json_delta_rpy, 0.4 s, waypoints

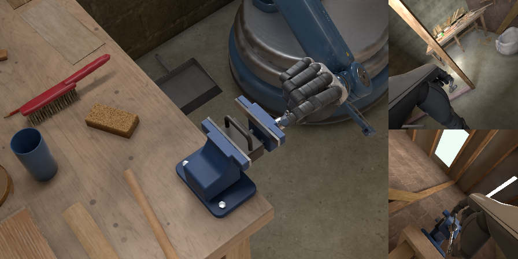R 513 -686 778, -8 -100 3, 27 1 96, 48, tips -1 20 174, 33 116 179, 9 62 105, -14 58 93, -30 56 84. L 502 -94 943, 0 0 -100, -100 0 0, 136, tips 21 16 175, 30 -148 177, 6 -149 178, -18 -150 173, -40 -147 146. Camera 950 -1136 1654, -51 30 -81, 64 76 -12

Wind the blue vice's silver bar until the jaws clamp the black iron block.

{"right": {"position": {"x": -7.2, "y": -2.8, "z": 2.0}, "rotation": {"roll": -0.3, "pitch": 11.7, "yaw": 0.8}, "grip": 0.50, "thumb": {"thumb_x": 30.4, "thumb_y": -15.5, "thumb_z": 2.5}, "index": {"index_x": -16.2, "index_y": 12.3, "index_z": -2.4}, "middle": {"middle_x": 0.0, "middle_y": 0.1, "middle_z": 0.1}, "ring": {"ring_x": 0.0, "ring_y": 0.0, "ring_z": 0.1}, "little": {"little_x": 0.9, "little_y": 0.1, "little_z": -0.7}}, "left": {"position": {"x": -1.6, "y": -0.1, "z": 0.6}, "rotation": {"roll": 0.0, "pitch": -0.1, "yaw": -0.1}, "thumb": {"thumb_x": 0.0, "thumb_y": -0.1, "thumb_z": 0.0}}}
